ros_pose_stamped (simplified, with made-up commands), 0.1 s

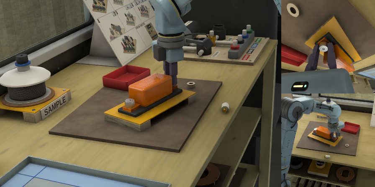R 503 -185 928, 1 0 -100, -73 68 -1, 23. Camera 96 807 1331, 42 -83 -38, -90 -43 -6
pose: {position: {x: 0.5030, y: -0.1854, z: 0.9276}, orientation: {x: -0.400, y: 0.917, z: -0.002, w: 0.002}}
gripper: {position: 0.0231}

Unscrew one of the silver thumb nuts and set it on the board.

pose: {position: {x: 0.5017, y: -0.1903, z: 0.9276}, orientation: {x: -0.571, y: 0.821, z: -0.002, w: 0.003}}
gripper: {position: 0.0185}
